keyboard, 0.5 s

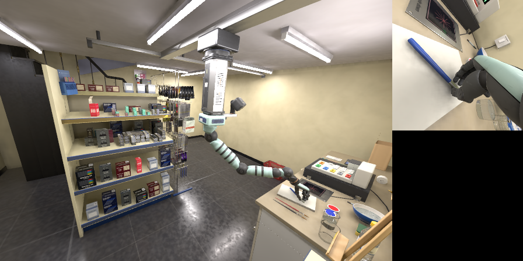R 838 742 893, 6 95 -30, 100 -5 4, 14, tips 15 35 124, 22 64 125, 5 63 125, -12 43 56, -28 40 51. Base. Camera 776, 1 26 97, 100 -5 0

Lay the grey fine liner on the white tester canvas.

> r18 k1 l3 z12 thumb 0 -6 1 index 0 2 1 middle 0 2 1 ring 0 -3 9 little 0 -2 7
